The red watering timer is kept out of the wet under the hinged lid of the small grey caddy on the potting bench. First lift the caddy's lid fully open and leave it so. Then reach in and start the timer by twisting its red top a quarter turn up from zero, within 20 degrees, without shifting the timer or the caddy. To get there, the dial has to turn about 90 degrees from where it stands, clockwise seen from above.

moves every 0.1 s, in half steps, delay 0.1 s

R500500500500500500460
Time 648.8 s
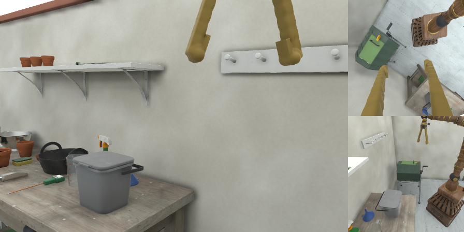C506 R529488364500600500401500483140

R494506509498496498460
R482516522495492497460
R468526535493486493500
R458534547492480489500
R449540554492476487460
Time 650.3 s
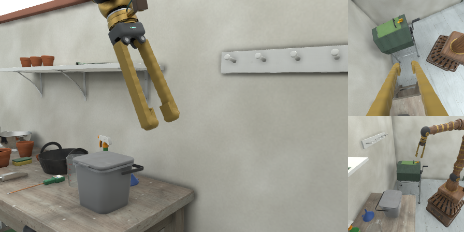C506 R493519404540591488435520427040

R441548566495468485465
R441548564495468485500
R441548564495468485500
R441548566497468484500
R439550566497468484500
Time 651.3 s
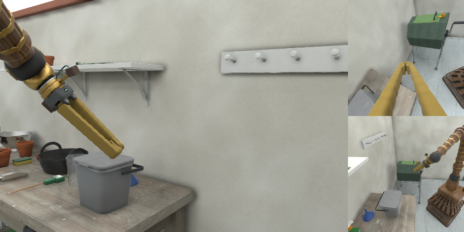C506 R460546441569571514496522403000

R438548569497466484500
R440550570497466484500
R440550570497466486500
R438550571497466486500
R438550573498464488500
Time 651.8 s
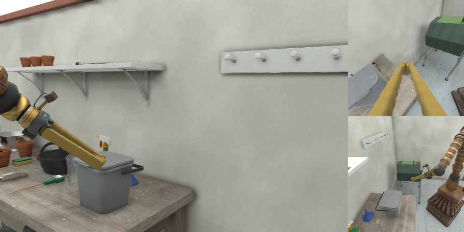C506 R443560460572561533529516406000

R438550573498464488500
R438552573498464488500
R438552573498464488500
R439550575498464488500
R441550574498464488500
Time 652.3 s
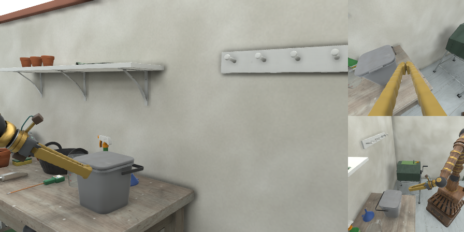C506 R424576482564553555562506422000

R448546569498466490500
R456538559499470494500
R468526545499478496500
R481516528500486498500
R492508514500492498500
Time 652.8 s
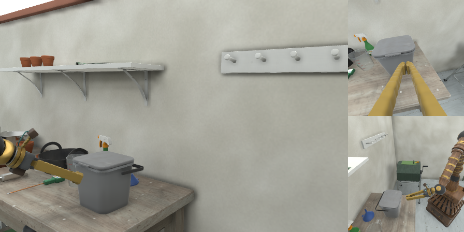C506 R413585495555550567577500437000

R499502506
R500500502
R500498500500498502500
hold
hold
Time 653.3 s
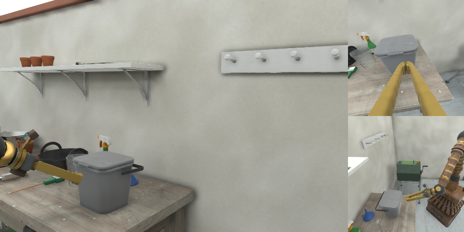C506 R412586496553550569579500439000

R490500512
R481500528
R482500544
R489500551
R500498545
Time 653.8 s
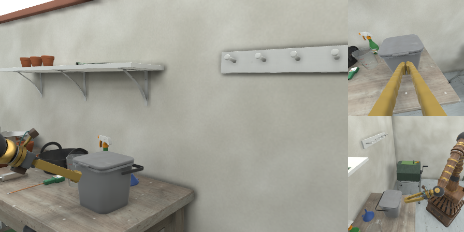C506 R409586503553550568579500439000

R508498533502498500500
R512498522
R511496516
R506490509
R501486504
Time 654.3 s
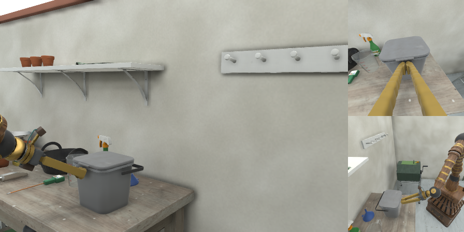C506 R411585511552550569580500439000

R500482500
R500480500
R502476502
R503470504
R508454511498500500500
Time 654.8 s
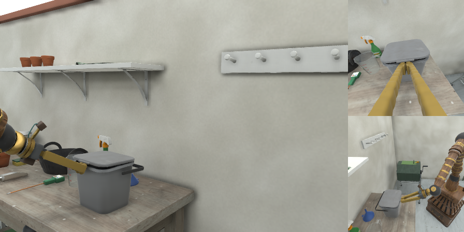C506 R412580511552550569580500440000

R514438518496500503500
R519422525491500508500
R524412528488500510500
R524414532486500511500
R527422534484500511500
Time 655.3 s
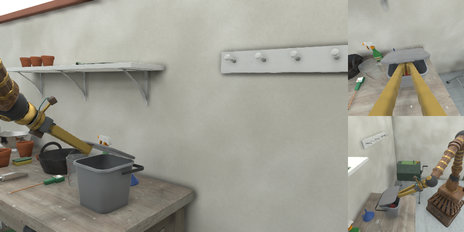C506 R416561517549558565580500439000

R530428539484500513500
R535434544482500514500
R541440553480500514500
R546444559481500516500
R548452562482498514500
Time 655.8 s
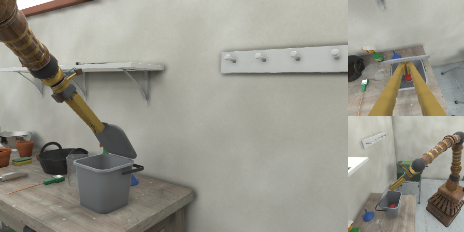C506 R426542530540575552579500439000

R549462566484498513540
R551474568486500511540
R551482566488500510540
R546492561489500508540
R543498553493500505540
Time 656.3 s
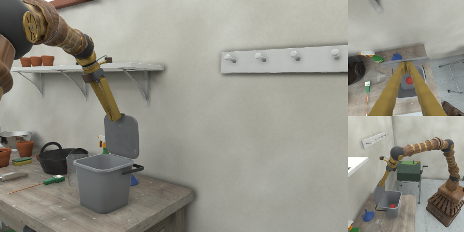C506 R440534549528588539580501440003

R532502543496500503540
R522504528498500500540
R511504514500502498540
R505500505502502498540
R500498500502500500540
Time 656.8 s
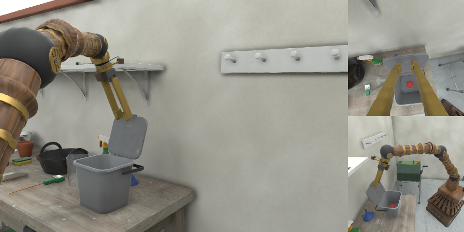C506 R445534555527589536580500439042

R500500500500500500533
hold
hold
hold
R492506487494500503500
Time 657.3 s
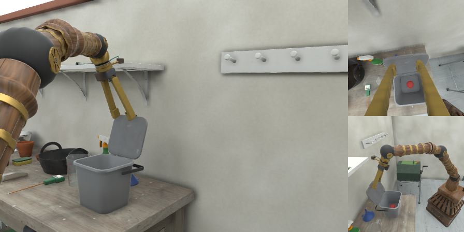C506 R445534555527589536580500439079

R481512473489500508500
R468528457484500513500
R459544445479500516500
R456564441475500519500
R459578443473500521500
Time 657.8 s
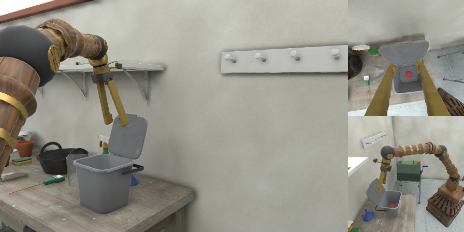C506 R437542545518595524580500439079

R466590449475500519500
R472598458479500516500
R478602470480500514500
R486604478482500514500
R492608487488500510500
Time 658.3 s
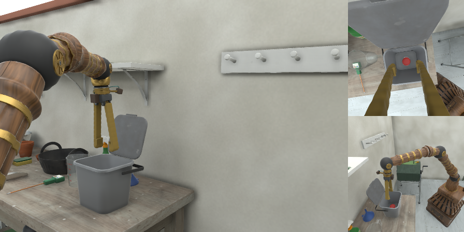C506 R429568534504600505580500439079

R495606495493500505500
R498598498496500503500
R500590500
R500566500
R500544500
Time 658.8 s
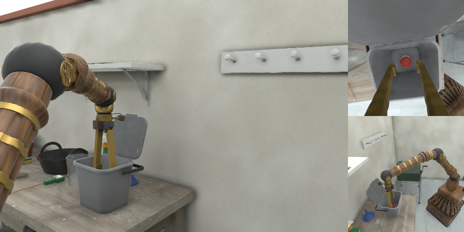C506 R429595533500600500579500439079

R500522500
R500508500
hold
hold
hold
R500514498
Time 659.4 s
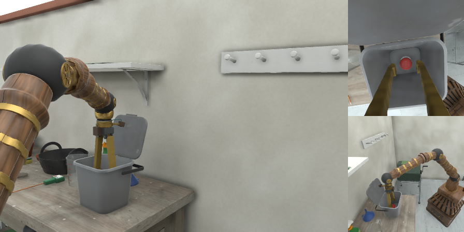C506 R429599533500600500579500439079

R497528496
R498540498
R498544500500500500473
R500544498
R500534500
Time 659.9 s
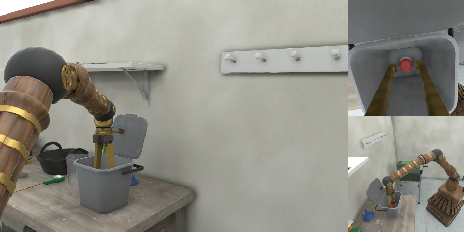C506 R428609533500600500579500439079

R500518500
hold
hold
R500498500500500500486
hold
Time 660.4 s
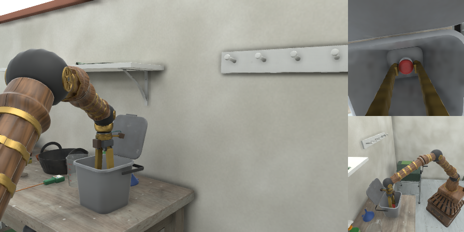C506 R428612533500600500579500439061

R500500500
R500508500
R500516500
R500522500
R500528500500504500500
R500528500500520500500
R500526500500542500500
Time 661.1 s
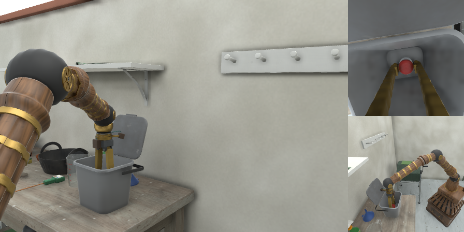C506 R428613533500600500578500437061

R500522498500560500500
R500522498500572500500
R498520500498580502500
R498520500498584502500
R498520500500586500500
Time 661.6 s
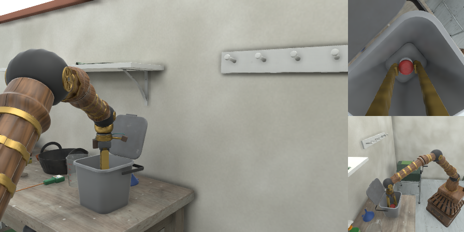C506 R428613533500600500526500403061

R498520500500588500500
R498520500500584500500
R498520500500576500500
R498520500500566500500
R498518500500554500500
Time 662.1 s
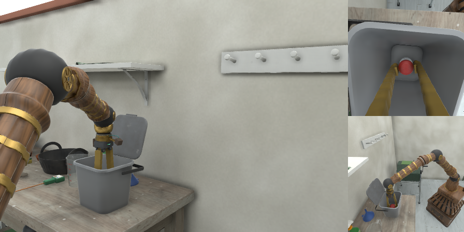C506 R428613532500600501448501414061

R498514500500532500500
R500508500
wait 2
R500506500500500500511
R500504500498500500515
hold
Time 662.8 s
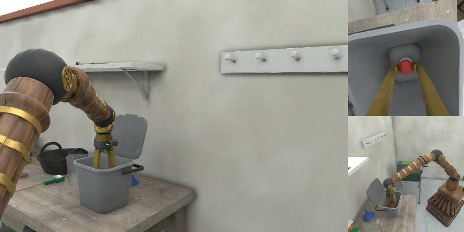C506 R428614532500600501437501422060

hold
R500500500
hold
hold
R500496500
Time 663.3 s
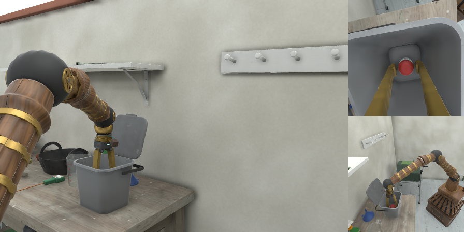C506 R428614533500600500437500422076

R500480500
R500462500
R500438500
R500420500
R500404500
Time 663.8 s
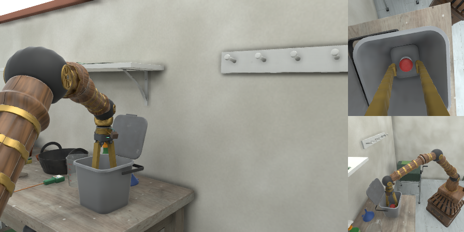C506 R428604533500600500437500422076

R500398500500500500540
R500392498502500500540
R500394498504500501540
R497400493514500501540
R495410485524500500540
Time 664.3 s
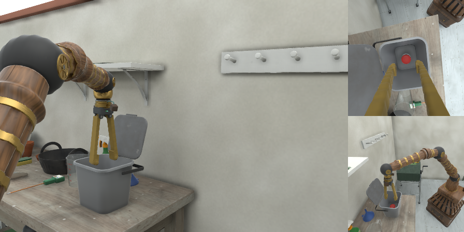C506 R428576532500600503437502422077

R491420475531500500540
R488436468531500500540
R484444460529500501540
R483452452526500499534
R485462452520500500500
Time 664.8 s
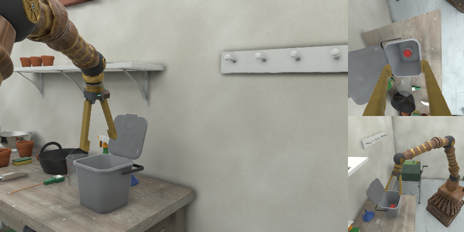C506 R425558524500596529437522426120

R489472461512500500500
R494486477506500501500
R496494491
R500500498
hold
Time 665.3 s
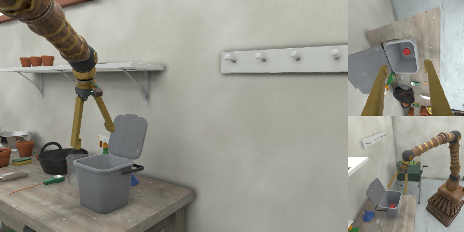C506 R423553517500593538437529428140

hold
hold
hold
hold
hold
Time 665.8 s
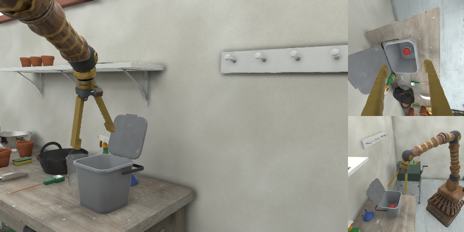C506 R423553517500593538437529428140

hold
hold
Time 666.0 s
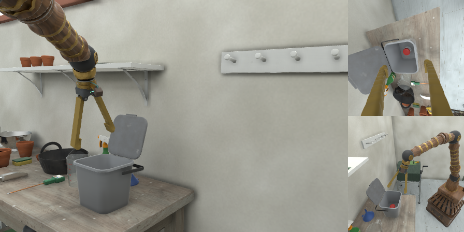C506 R423553517500593538437529428140

hold
hold
hold
hold
hold
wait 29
done
